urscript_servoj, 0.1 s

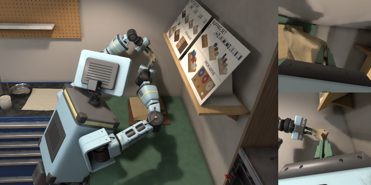R joints 127 0 -71 82 -156 43 76, 606 204 456, 71 70 4, 69 -69 -24, 5. L joints 147 40 -75 59 87 -84 88, 682 348 469, 69 -17 -70, 64 -31 70, 8. Torso joints 376. Base. Camera -190 -1099 1241, 40 73 -56, 89 -45 4
servoj([2.2100, 0.0034, -1.2333, 1.4366, -2.7174, 0.7449, 1.3343]) # right
rq_move(244) # right
servoj([2.5714, 0.7059, -1.3166, 1.0311, 1.5102, -1.4630, 1.5440]) # left
rq_move(236) # left
set_torso([0.376])
set_base([0.000, 0.000, 0.0000])

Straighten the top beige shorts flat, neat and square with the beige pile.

servoj([2.2300, 0.0084, -1.2366, 1.4028, -2.7450, 0.7203, 1.3070]) # right
rq_move(255) # right
servoj([2.5749, 0.6733, -1.3012, 0.9799, 1.5056, -1.4108, 1.5251]) # left
rq_move(245) # left
set_torso([0.375])
